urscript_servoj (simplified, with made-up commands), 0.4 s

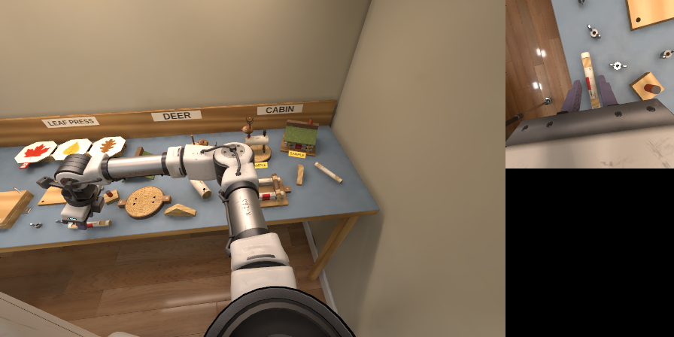R joints -21 83 -91 93 -97 65 2, 409 591 37, -16 38 -91, 92 38 0, 31. Torso joints 669. Base. Camera 247 23 601, 66 20 -73, 29 -96 0
servoj([-0.3717, 1.4557, -1.5856, 1.6197, -1.6994, 1.1319, 0.0331])
rq_move(182)
set_torso([0.669])
set_base([0.000, 0.000, 0.0000])

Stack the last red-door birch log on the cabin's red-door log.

servoj([-0.3740, 1.4288, -1.6130, 1.6078, -1.7253, 1.1043, 0.0274])
